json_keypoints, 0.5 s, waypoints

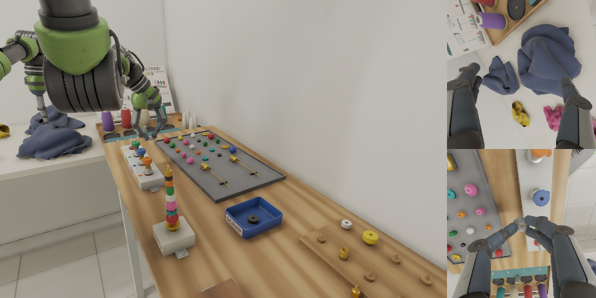R 493 2 110, -2 1 -100, -78 62 2, 11, tips 0 -15 144, 12 13 146, -12 13 146. L 521 467 148, 49 27 -83, -80 -25 -55, 126, tips 0 75 145, 12 -74 147, -12 -74 147. Base. Camera -157 -542 419, 84 37 -40, 41 -91 1
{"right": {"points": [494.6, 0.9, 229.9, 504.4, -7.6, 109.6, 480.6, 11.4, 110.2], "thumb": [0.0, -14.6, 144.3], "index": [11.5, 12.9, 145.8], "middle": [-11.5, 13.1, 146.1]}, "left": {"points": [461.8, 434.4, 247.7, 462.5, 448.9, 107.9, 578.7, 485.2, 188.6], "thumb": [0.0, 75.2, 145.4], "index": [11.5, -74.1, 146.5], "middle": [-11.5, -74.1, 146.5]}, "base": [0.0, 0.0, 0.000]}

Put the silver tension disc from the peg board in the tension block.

{"right": {"points": [524.0, 105.4, 217.9, 530.7, 101.6, 97.7, 514.0, 112.6, 98.1], "thumb": [0.0, 2.3, 136.3], "index": [11.5, 0.0, 140.7], "middle": [-11.5, -1.0, 140.1]}, "left": {"points": [461.5, 433.6, 247.9, 462.5, 448.3, 108.2, 578.6, 484.4, 189.2]}, "base": [0.0, 0.2, 0.000]}
